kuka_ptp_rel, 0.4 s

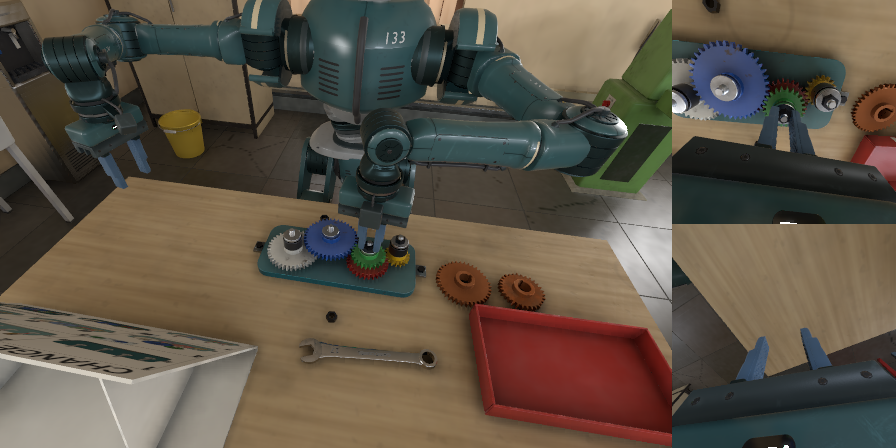R joints 85 85 -75 114 -87 99 -47, 365 -410 120, -1 0 -100, 97 -25 -1, 46. L joints 86 27 -85 105 -93 94 -110, 419 64 75, 0 0 -100, 13 99 0, 16. Torso joints 357. Base. Camera 822 56 502, -71 -10 -69, -16 99 3

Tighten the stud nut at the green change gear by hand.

L: PTP_REL {A1 0.08, A2 0.01, A3 0.08, A4 0.01, A5 0.10, A6 0.07, A7 0.18}
L: GRIP(29.9)
